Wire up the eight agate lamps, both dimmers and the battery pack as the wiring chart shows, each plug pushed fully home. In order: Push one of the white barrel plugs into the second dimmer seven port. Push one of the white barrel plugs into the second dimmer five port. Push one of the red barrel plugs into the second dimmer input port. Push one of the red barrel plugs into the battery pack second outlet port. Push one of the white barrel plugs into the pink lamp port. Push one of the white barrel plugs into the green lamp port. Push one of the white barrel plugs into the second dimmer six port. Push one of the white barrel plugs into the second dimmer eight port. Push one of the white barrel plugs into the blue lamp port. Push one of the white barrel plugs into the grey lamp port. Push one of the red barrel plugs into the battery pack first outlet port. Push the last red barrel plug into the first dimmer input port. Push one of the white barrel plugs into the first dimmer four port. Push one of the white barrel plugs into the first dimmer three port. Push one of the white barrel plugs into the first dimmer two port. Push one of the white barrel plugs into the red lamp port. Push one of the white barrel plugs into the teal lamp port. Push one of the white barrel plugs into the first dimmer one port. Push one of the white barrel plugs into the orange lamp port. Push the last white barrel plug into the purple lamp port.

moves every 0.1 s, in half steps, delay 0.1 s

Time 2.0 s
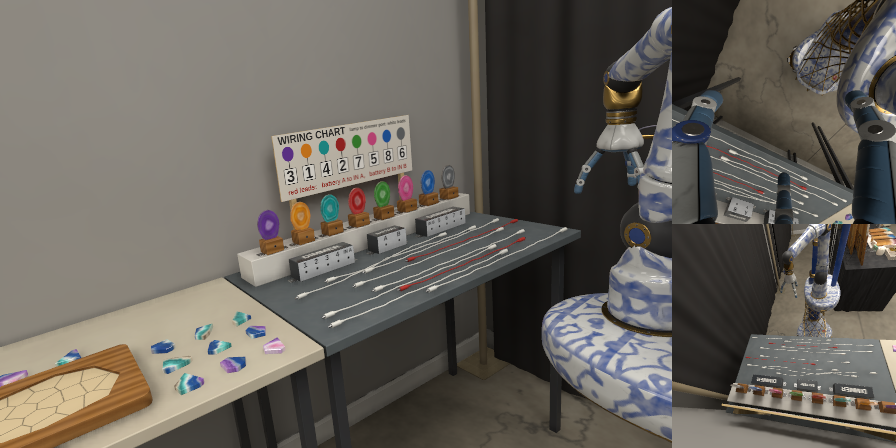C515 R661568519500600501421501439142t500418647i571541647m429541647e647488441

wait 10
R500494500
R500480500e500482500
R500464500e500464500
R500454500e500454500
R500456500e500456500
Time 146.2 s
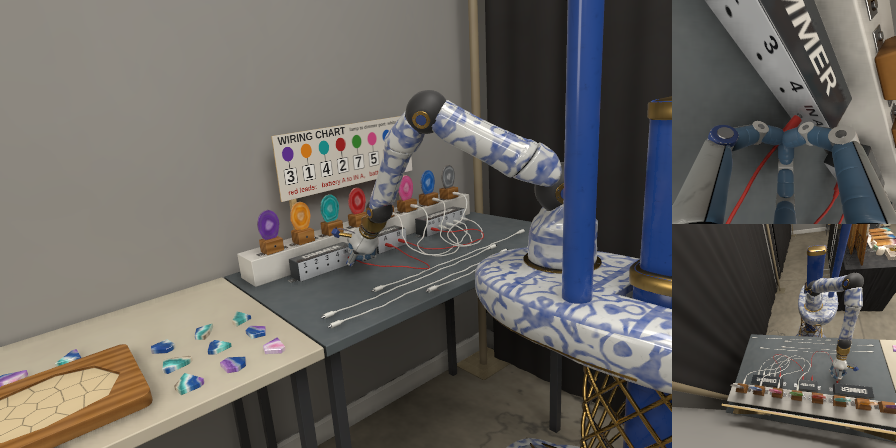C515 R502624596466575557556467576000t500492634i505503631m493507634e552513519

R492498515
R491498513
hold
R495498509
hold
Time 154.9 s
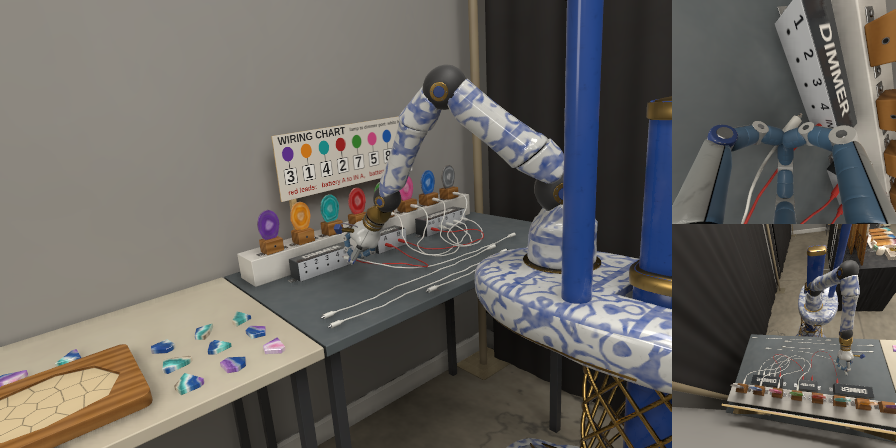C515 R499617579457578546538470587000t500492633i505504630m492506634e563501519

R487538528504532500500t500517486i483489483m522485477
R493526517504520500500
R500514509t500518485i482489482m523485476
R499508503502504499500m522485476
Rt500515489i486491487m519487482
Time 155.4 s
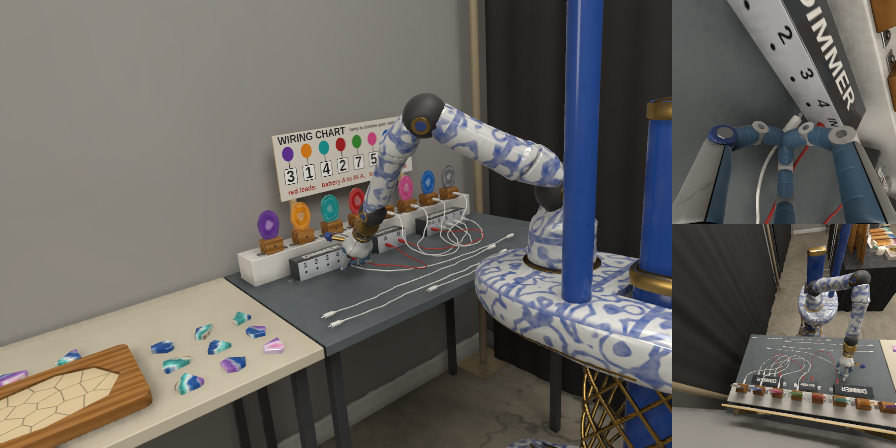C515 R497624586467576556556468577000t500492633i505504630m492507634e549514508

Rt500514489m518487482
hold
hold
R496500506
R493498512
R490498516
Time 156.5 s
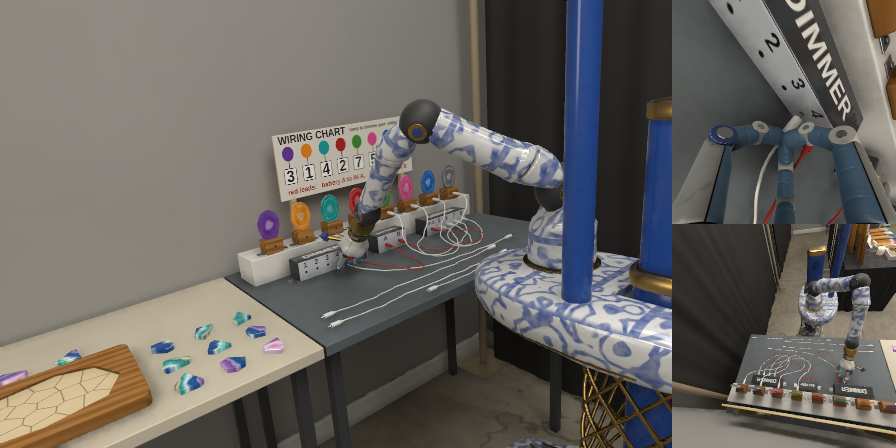C515 R494624589467576556556468576000t500492633i505504630m492507634e547518509

R493500512t500517486i483489484m521485478
R492500515t500519484i481488481m523484475
R492498515t500520483i480488480m524484473
R492498515
R494500512
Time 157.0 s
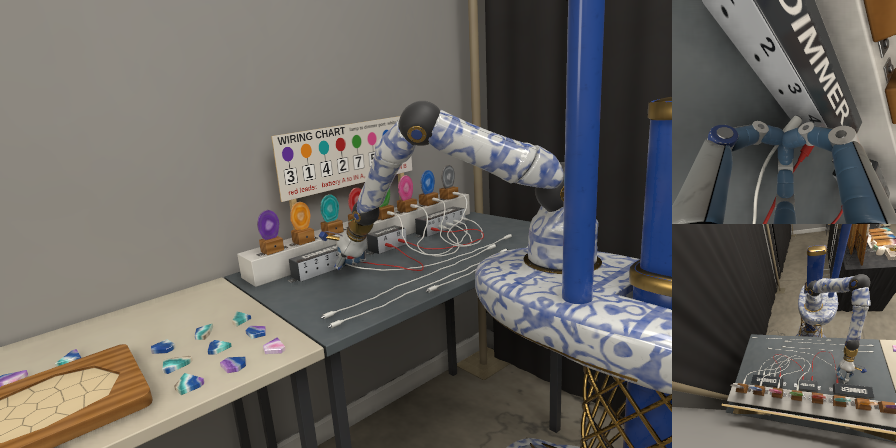C515 R493624591467576556556468576000t500492633i505504630m492507634e547519510

hold
hold
R499500507t500516486i483489483m521485477
R502500504t500502494i497497494m507493489
R504500498t500487499i514507501m490504497
R508496489t500481501i520511503m483508499
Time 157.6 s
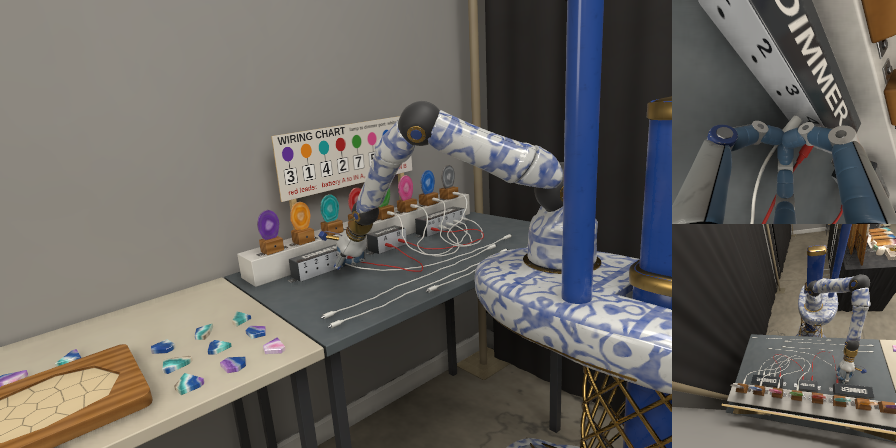C515 R493624591467576556556468576000t500491633i505503630m492506634e547518510

R516484477t500480503i519511504m480510501
R521468470500496500500t500490502i510506502m489506502
R526448465498476496500t500497500
R526432458497454495500
R521432448497444495500t500501499
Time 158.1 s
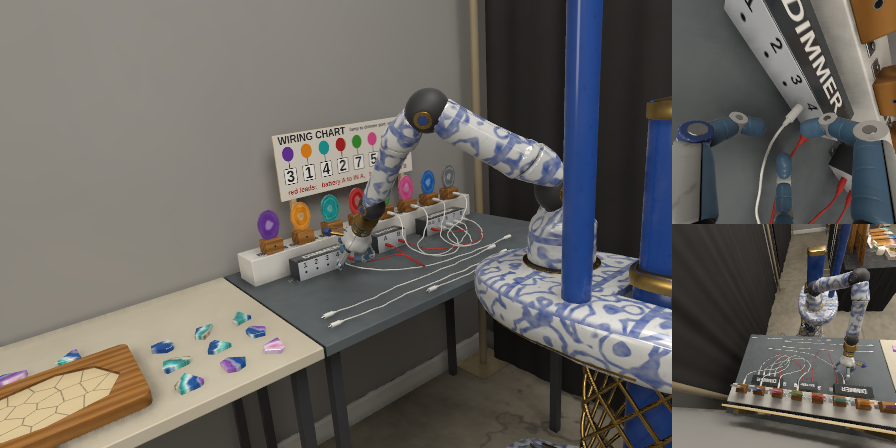C515 R497618585464576554551468580042t500470634i524514632m475515632e553509510

R512444434498440496500
R502458421498440496500
R498466414496440495500m501500500
R496476409496438495500
R494482410496438495500
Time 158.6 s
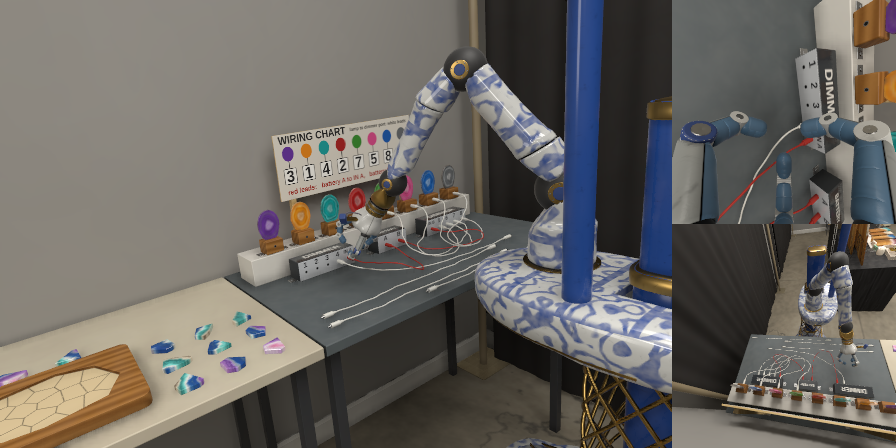C515 R499605567446579530503467594041t500471633i524514632m475515633e578492524

R493488408496440495500
R493496408496440495500
R493506408496438495500
R492512410496438497500
R489520418496440497500
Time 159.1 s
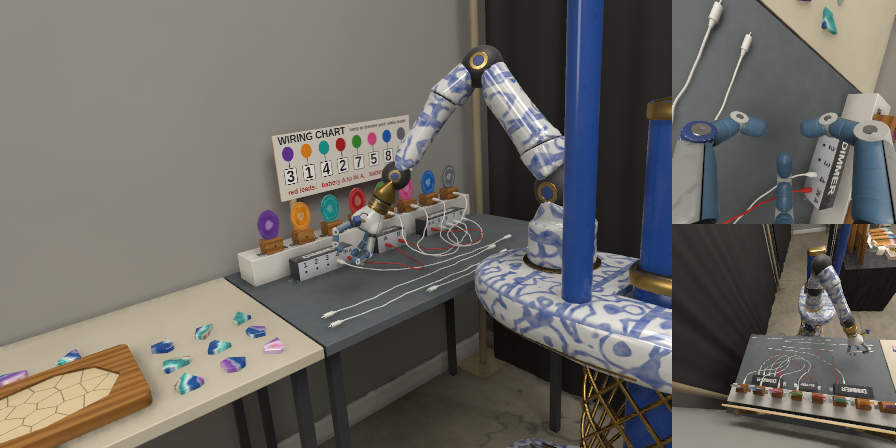C515 R498603542442582498453469582041t500471633i524514632m475515633e590493539

R488528428496442497500e494570583
R483538451496454497500e482574573
R480542472496468497500
R485532487497480499500
R492518497500490500500
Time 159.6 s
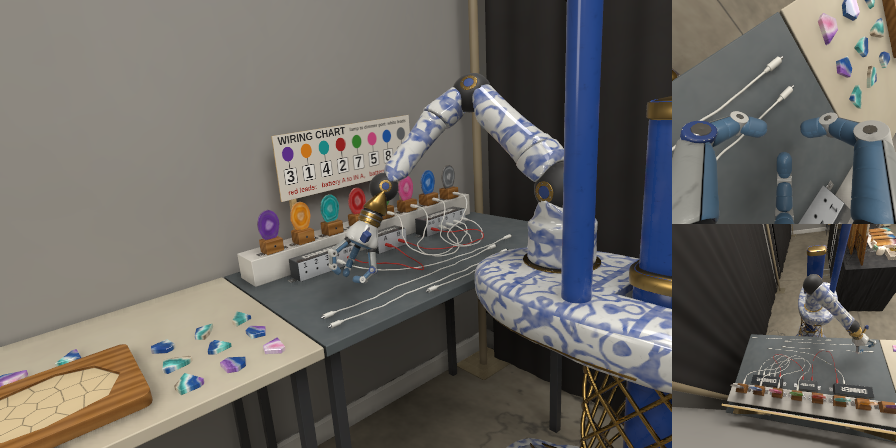C515 R494611525451583473421472555041t500471633i524514632m475515633e587508556

hold
hold
hold
hold
R492506493t500506500i495497500m505497500
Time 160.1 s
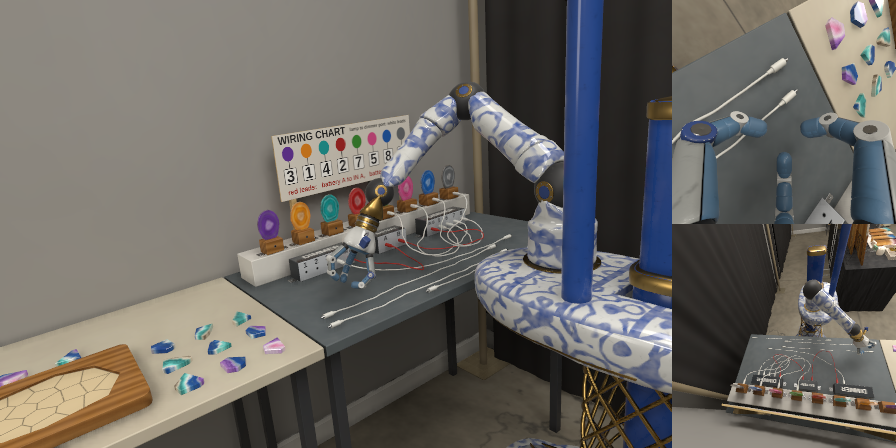C515 R493613525453583471419472551041t500471633i524514632m475515633e586511558

R484516485500498500500t500512500i490495500m509494500
R478524477t500506500i495497500m505496500
R474528475499498498500t500504497i494496496m506496496
R474530473499496498500t500499500i498499500m502499500
R474532475t500502501i497498501m504498501
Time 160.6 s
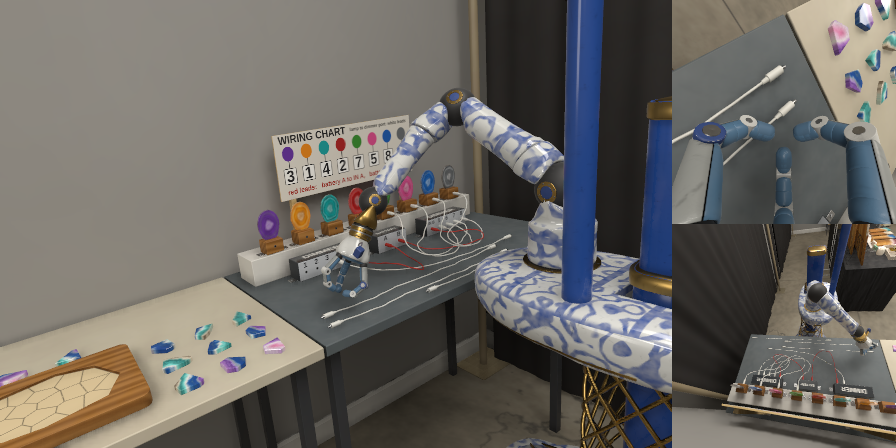C515 R488619520454583470418473550022t500481631i516509631m483509631e579514556

R480532481t500502501m502499502
R486530485t500502498i497498498m503498498
R491528491t500510494i487493491m513493491
R496524495t500501500i498499499m502499499
R496518497t500505499i494497497m506496497
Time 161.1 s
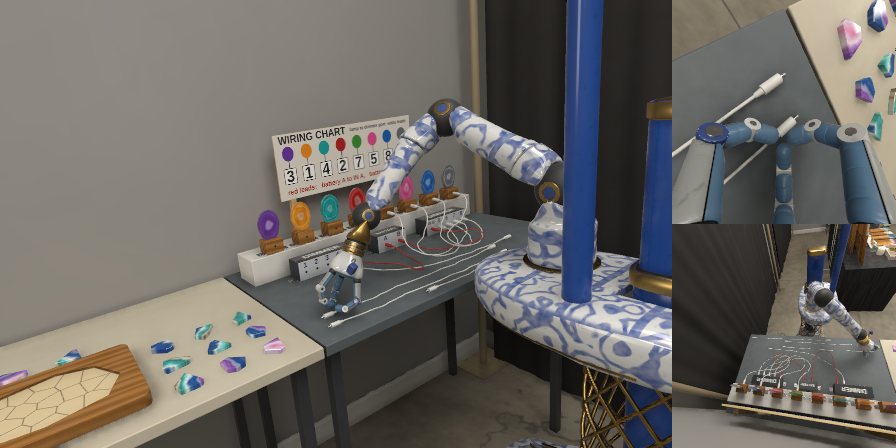C515 R484627516454583469417473549005t500487629i508505628m492505628e571520554

R497512499t500497504i506504505m494504505
R500506500t500497502
Rt500497502m493504505
R500502500498498501500m493503505
hold
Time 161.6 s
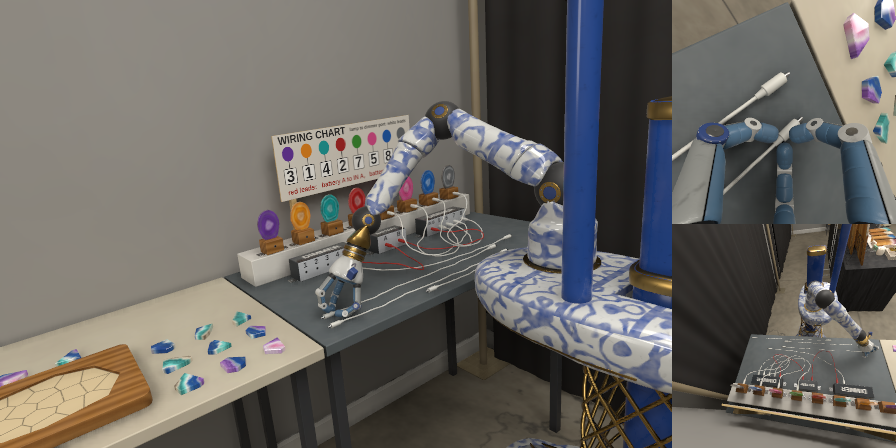C515 R484629516454583469417473549014t500484632i513508632m488508632e569521554

R500500500500500500500m497501501
hold
Rm497500501
R501502502t500503500i498498500m501498501
R501506502t500505500i496497500m503497500
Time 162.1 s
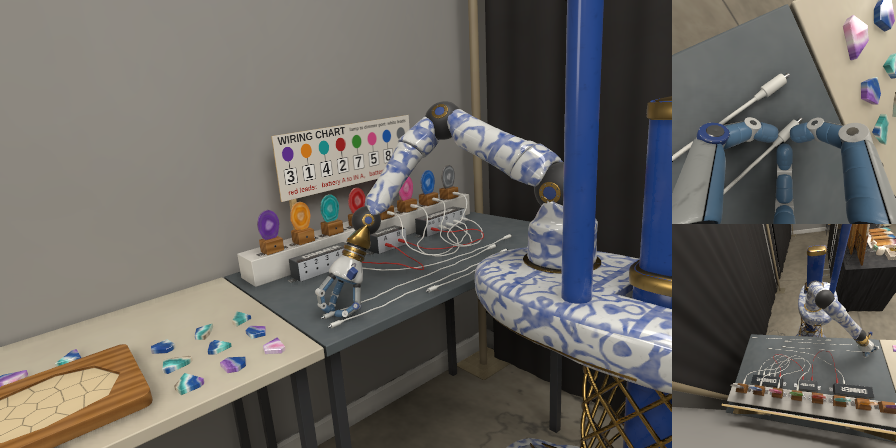C515 R484629516454583469417473549015t500484633i514508633m487508632e569521554

R500510500t500505500i496497500m504497500
R499512498t500505500i495497500m504497500
R499514498t500499500i499500500m504497500
Rt500501499i499499499m500499499
Rt500504497i495496496m504496496
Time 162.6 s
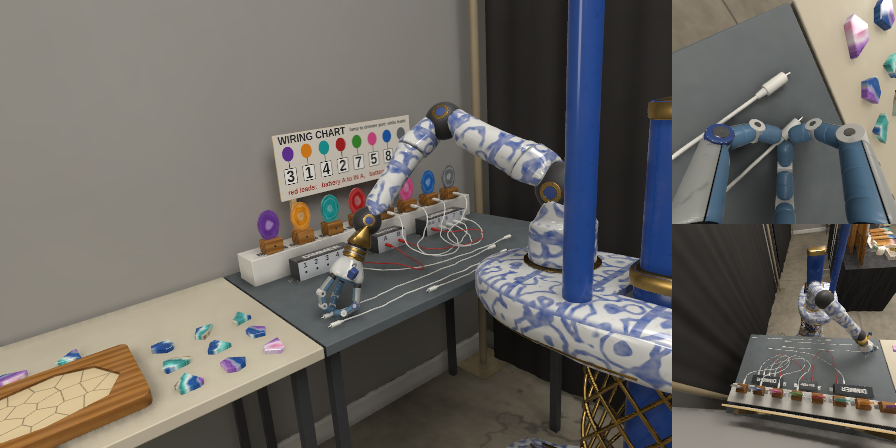C515 R484629516454583469417472549009t500488633i512507633m491507633e569522554

R499514498
hold
R497506499
R497498499
R499490498
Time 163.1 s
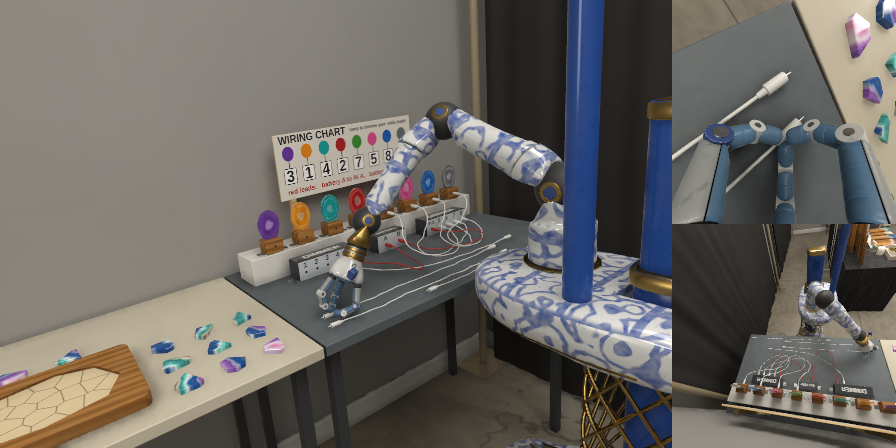C515 R484629516454583469417473549006t500489632i510505630m491507632e569522554

R502480499i498499500
R504470503m504496497
R504466505t500504497i498499500m505496496
R505478502t500505497i496498498m506495496
Rm506495495
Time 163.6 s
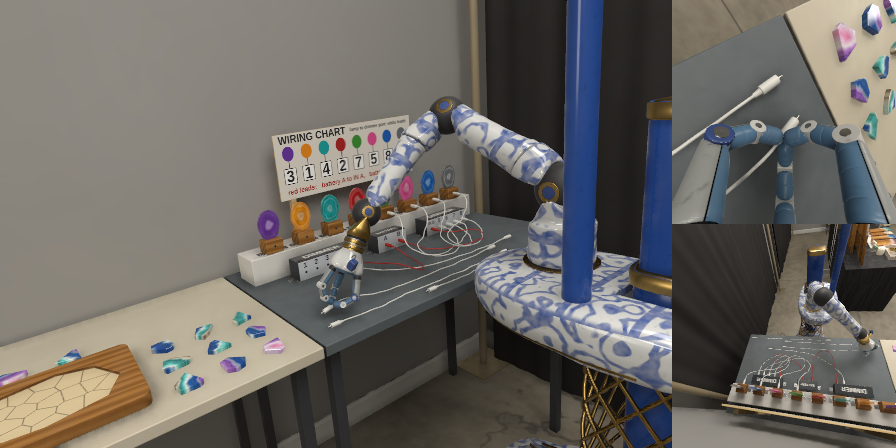C515 R484623516454583469417473549004t500490632i508504630m492506632e572519554

Rt500506497i495498497m507494495
Rt500506496i495498497m508494494
R501496502t500507496i495497497m509493493
R502480508501510502500i494497496
R503462516501520502500t500508495m510492492
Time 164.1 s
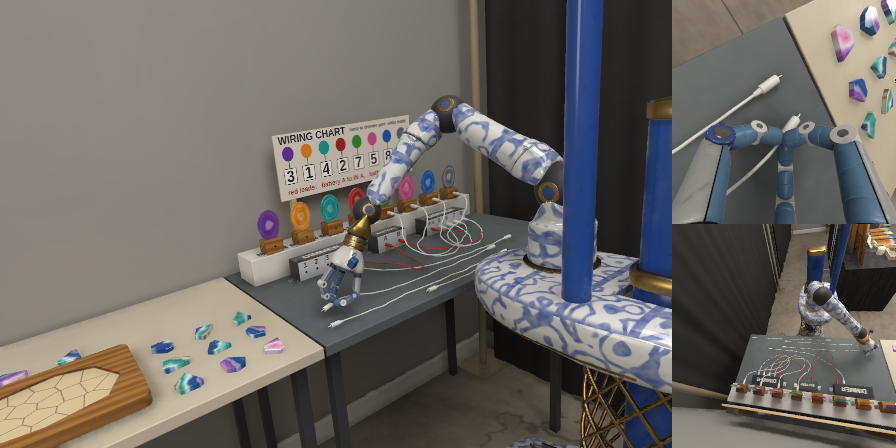C515 R485622517454583469417473549001t500491632i506503630m492507632e573518554

R505442529500534504500t500509494i493496495m511491491
R506430544501544506500i492495494m512491490
R510436557503552505500t500510493i491495493m513490489
R510448566503558505500m513490488
R510460575503560505500t500511492i490494492m514490487
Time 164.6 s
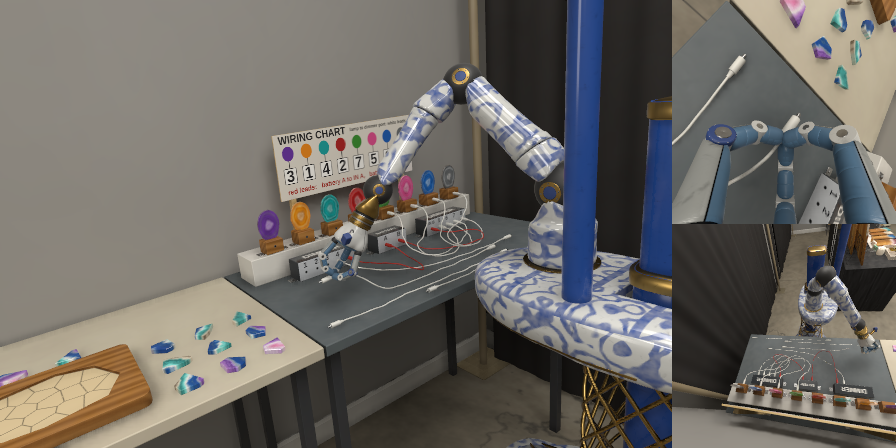C515 R486607528442581489442469576001t500491632i505503630m492507633e579500542

R512470581503562507500t500512492i489494491m515489487
R513484582503562507500t500512491m515489486
R511496582503562507500t500513491i488493490m516488485
R511514582505562506500t500513490i487492489m517488484
R510526580505560506500
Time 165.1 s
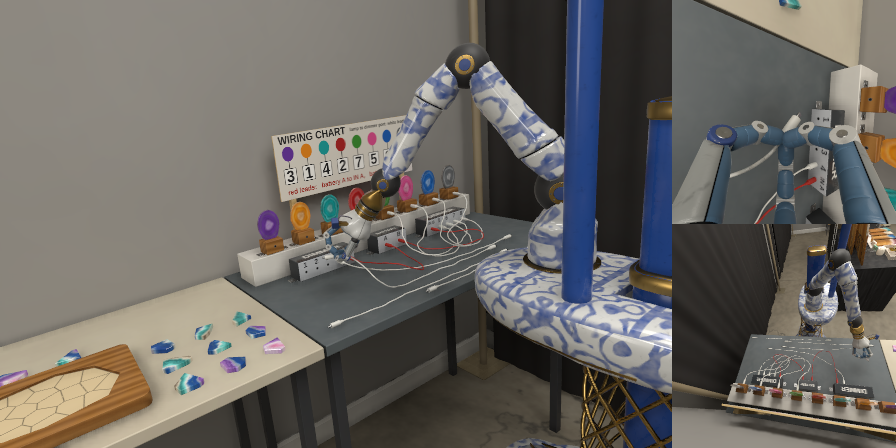C515 R489603550440577522492467594001t500491633i505503630m493507633e576491520

R507536579505560506500t500514489i486491487m518487482
R504546578504562505500
R499554572504556505500t500515488i485491486m519486481
R494556565504548505500
R490556558506540504500t500516487i484490485m520486479
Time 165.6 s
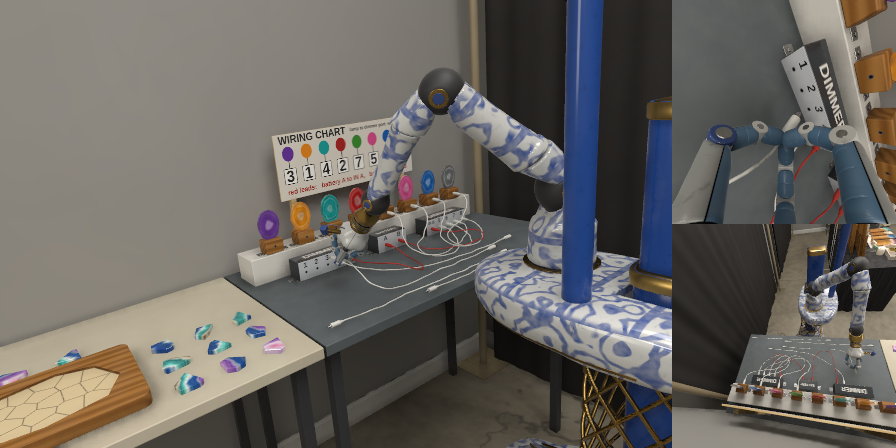C515 R490614570455574550541467585001t500491633i505503630m493507633e558503503

R488552548505532502500t500517487i483490484m521485478
R489540532504522503500
R493526519503512501500t500518486i482489483m522485477
R499514507t500517486i483490484m521485478
R498506501500502500500t500514489i486491487m518486482
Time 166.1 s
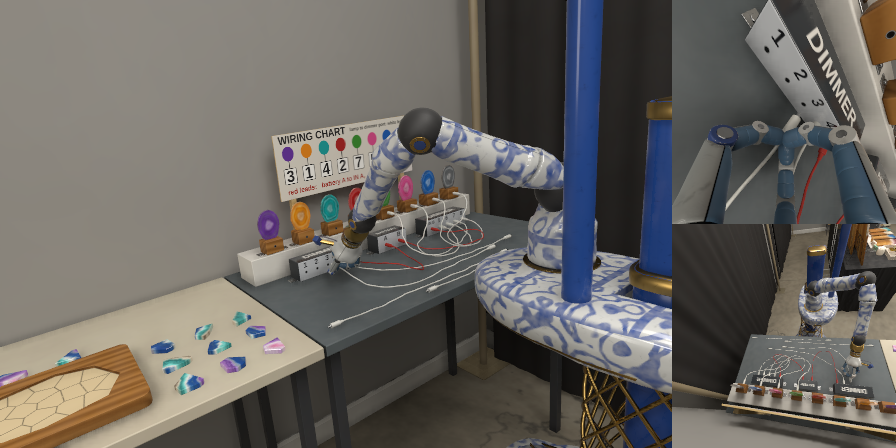C515 R488624580466572560559467573000t500492633i505504630m493507634e544521495

R501502502
hold
hold
hold
R497502504
R495504507
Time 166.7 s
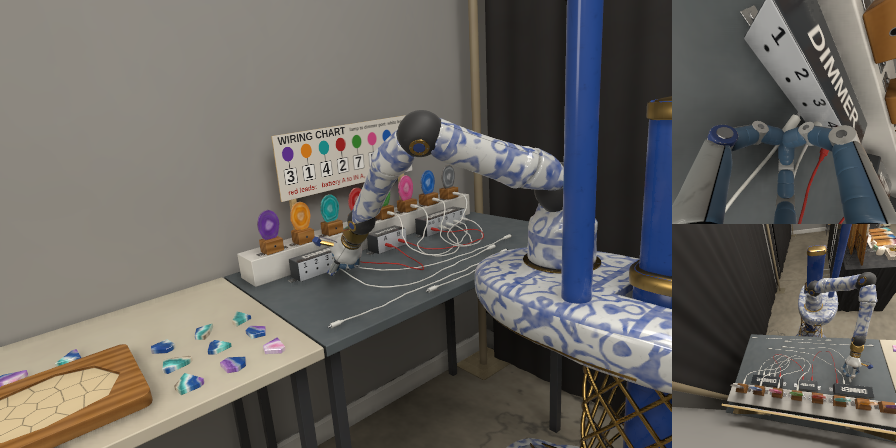C515 R488624580466572561560467573000t500492633i505504630m493507634e544522495

R493504512
R491500513
R491498513
R493498512
R494500512
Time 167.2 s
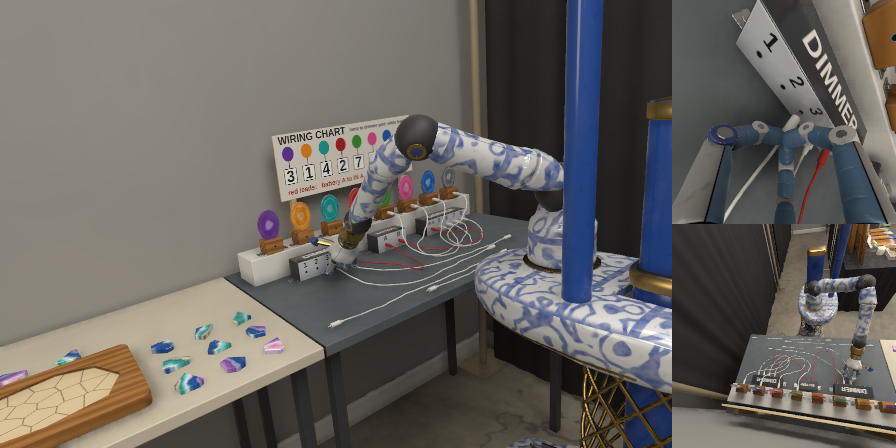C515 R486625583466572561560467573000t500492633i505504630m493507634e543525496

R495500509t500515488i485491486m519486481
Rt500517486i483489484m521485478
R496500506t500519484i481488481m523484475
Ri480488479m524483473
hold
Ri480488480
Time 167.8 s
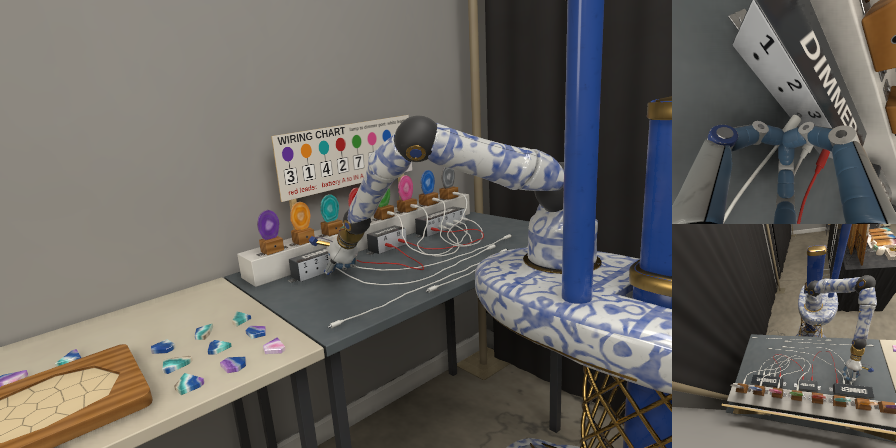C515 R485625584466572560560467573000t500492633i505504630m493507634e542525497

R495500509
R494500514
R493498517
R493498517
R494500514
hold
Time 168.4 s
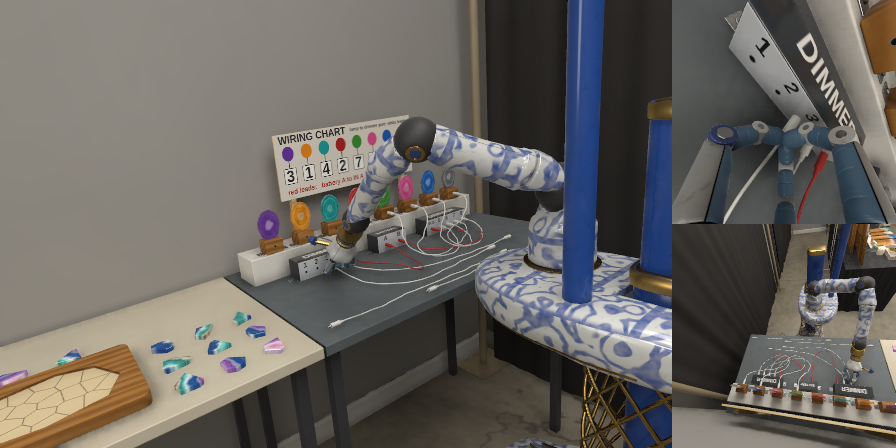C515 R485625585466572560559467573000t500492633i505504630m493507634e542526498

hold
R499500507i481488480m524484474
R500500504t500511490i489493488m515488483
R504500498t500494497i506502498m498498494
R509496491t500482500i518510502m484506498
R517482476500498500500t500479502i520512503m481508500
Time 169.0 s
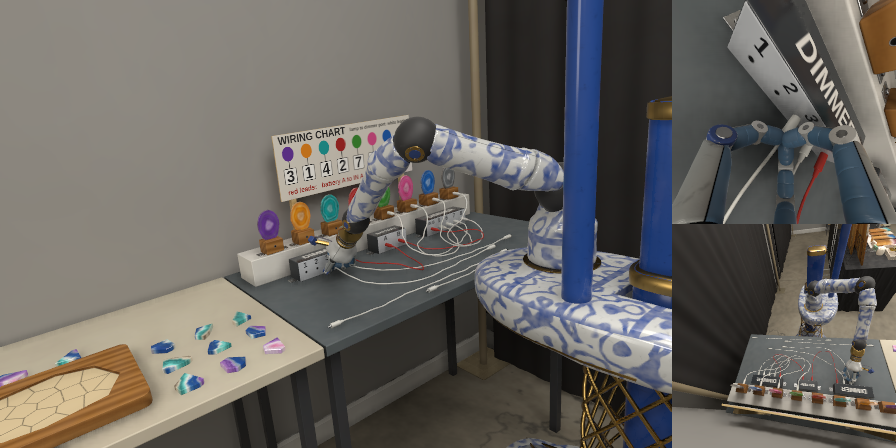C515 R485625586466572561560467573001t500490632i506503629m493507632e542526498

R522462467500492500500i515509504
R527442460498472496500t500494500m493504501
R531430454498452492500t500499500
R529434440498442492500t500501499
R521448423497440493500
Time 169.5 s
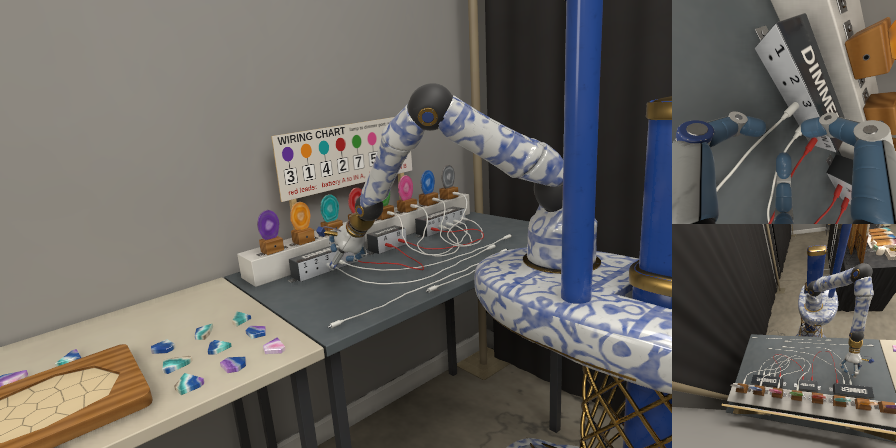C515 R491614577457573553544465583042t500470633i525514633m475514632e554507504

R515460411497438493500e591434560
R515468406497438493500m501500500
R515476402497438493500
R515482402497436493500
R515490402497436493500
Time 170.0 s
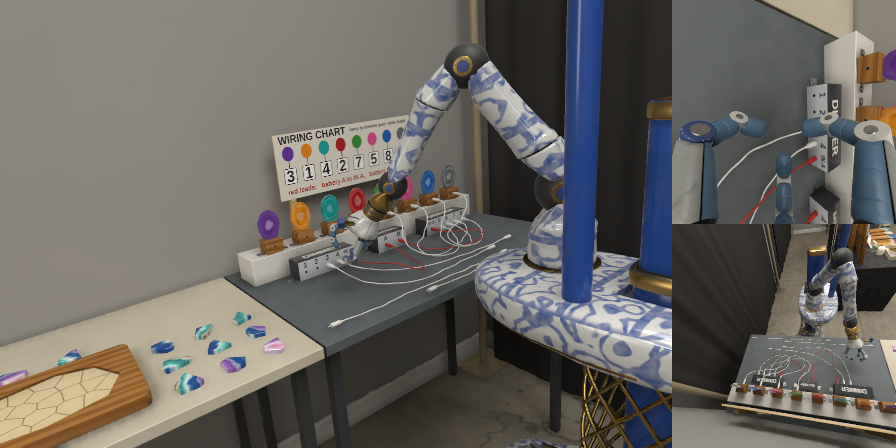C515 R495604553441576525493464593042t500471632i525514633m475514632e577490518

R514496400497436493500
R513506398494438492500
R512514401494438492500
R507520410497436493500
R502526421497438493500
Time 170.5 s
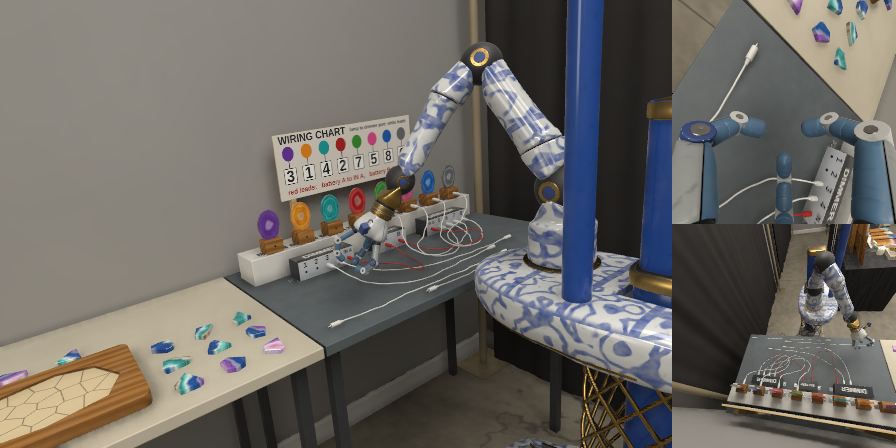C515 R499604526442581491442468575041t500471632i525514633m475514632e588491536

R494536445496452495500
R485542469495466498500
R486532485497480499500
R491518495499490498500
hold
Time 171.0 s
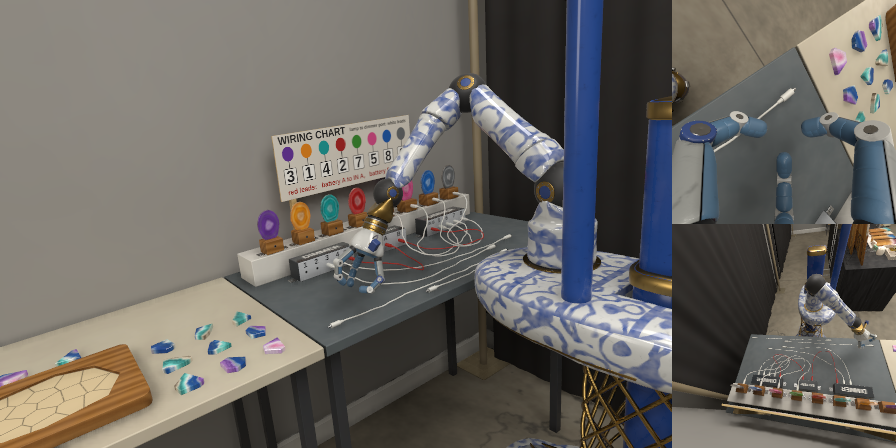C515 R497612513453583469418471549041t500471632i525514633m475514632e584507553

R500502500
hold
hold
R494506492t500503500i497498499m502499500
R486516485t500509500i492496499m507496500
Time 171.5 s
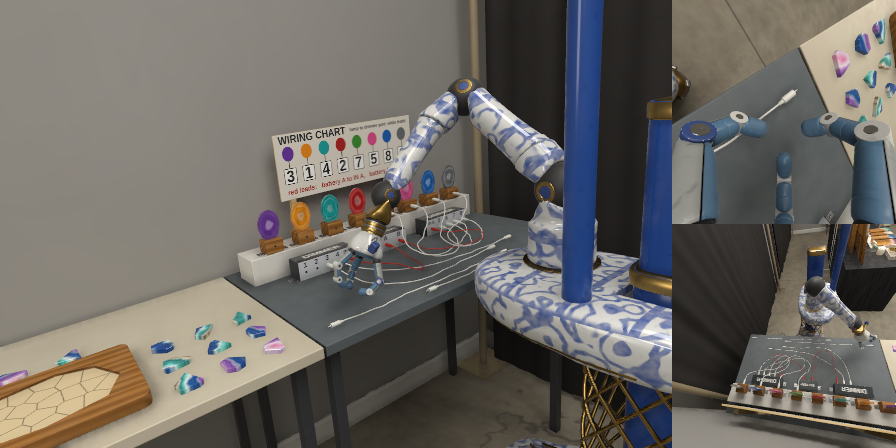C515 R497613513454583469417472548041t500471632i525514633m476514632e584508554

R480524476t500512500i489494500m510494500
R476528474498502501500t500501499i498499499m502499499
R475530472t500505496i491494494m509494494
R476532474500502500500t500501500i497498500m503498500
R481532478m502499502
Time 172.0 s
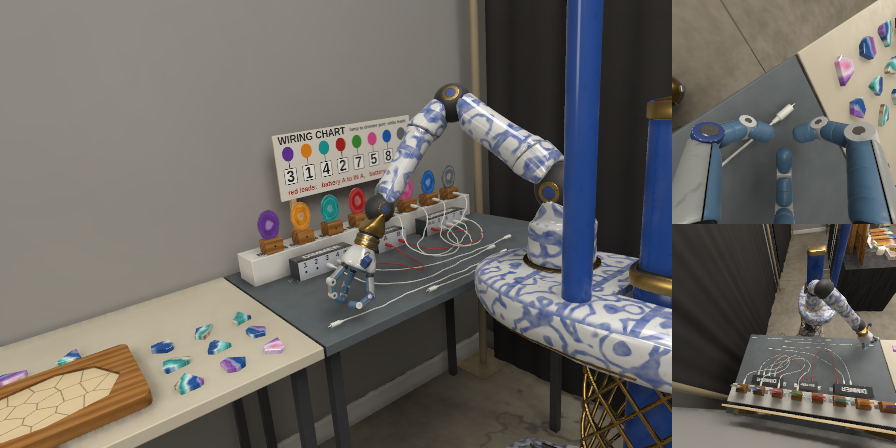C515 R491621506454583468417472548019t500481630i515508630m485508629e574511550

R488530484t500502502m500500503
R491526491t500504498i494497497m506497497
R496524495t500511493i485492489m515491489
R499520498t500500501i501501501m499501501
R500512500
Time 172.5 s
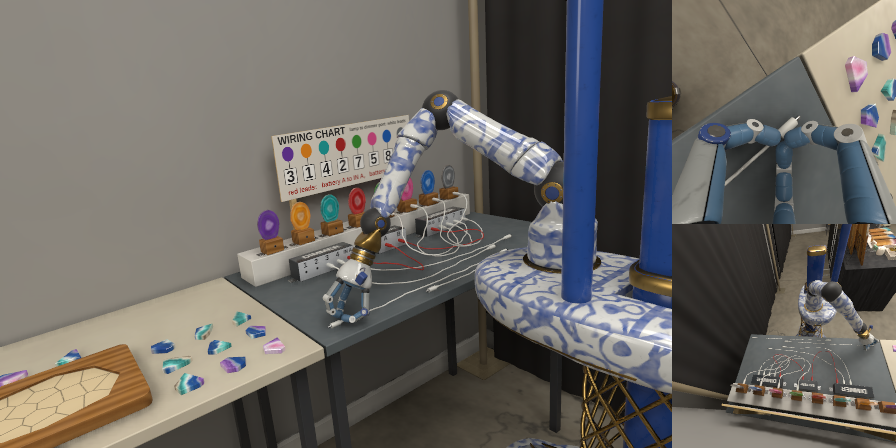C515 R488628503454583468417472549001t500489628i506503627m493503627e566514545

R500506500m493505505
hold
hold
R500506500t500505500i496498500m503498501
R502510499
R499512498i496497500m503497501
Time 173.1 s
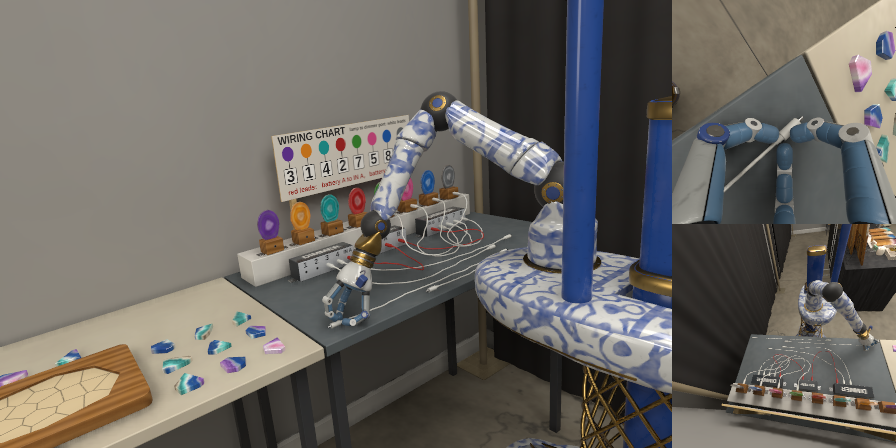C515 R488629503454583468417472549013t500486632i513508633m488508632e565515545

R499512498t500501501i500499500m503496500
Rt500499501i500499500m503496500
Rt500502498i495497497m503496497
Rt500503498m503496497
hold
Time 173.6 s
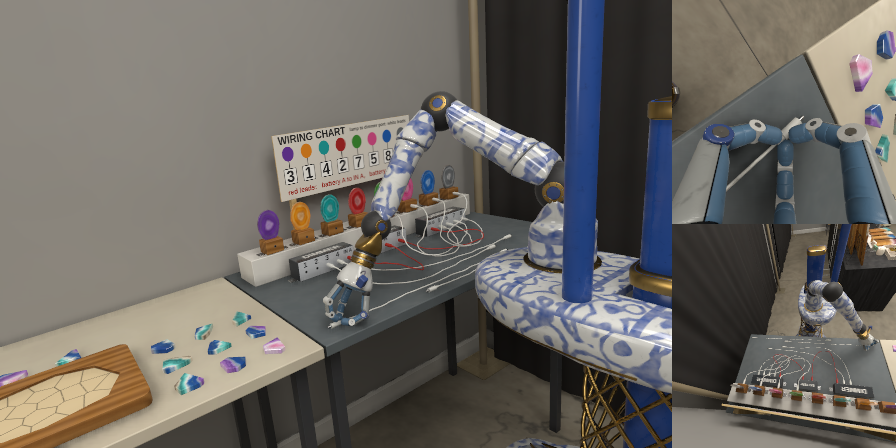C515 R488629503454583469417472549008t500489632i512507632m492506633e565515544

R499506498i496498499
R499498498i497498499m503496497
R500488500
R502480499
R505470502t500504498m505496496
